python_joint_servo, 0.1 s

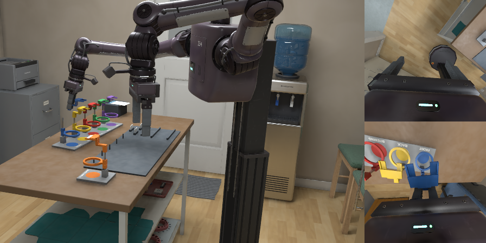R joints 59 59 -49 68 -82 -19 111, 571 -462 194, 23 0 -97, 37 92 9, 13. L joints -17 127 17 112 -72 31 128, 423 374 352, 0 0 -100, 0 -100 0, 110. Torso joints 818. Base. Camera 643 1362 661, -31 -91 -28, -95 31 5
right.servo_j([1.022, 1.038, -0.849, 1.181, -1.436, -0.339, 1.943])
right.gripper.move(0.013)
left.servo_j([-0.293, 2.221, 0.294, 1.947, -1.255, 0.544, 2.230])
left.gripper.move(0.110)
torso.move(0.818)
base.move(0.000, 0.000, 0.000)

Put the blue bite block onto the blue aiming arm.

right.servo_j([1.174, 0.911, -0.970, 0.954, -1.463, -0.426, 2.052])
right.gripper.move(0.000)
left.servo_j([-0.291, 2.221, 0.294, 1.947, -1.256, 0.545, 2.230])
